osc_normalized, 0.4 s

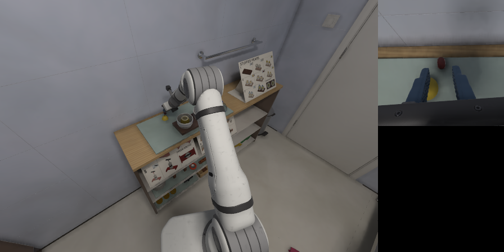R 786 156 875, 55 34 -76, 52 -85 -1, 34. Camera 6 137 1472, 71 -11 -70, -16 -99 0

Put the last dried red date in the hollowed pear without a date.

[0.019, 0.019, -0.057, 0.006, -0.010, 0.013, 0.39]
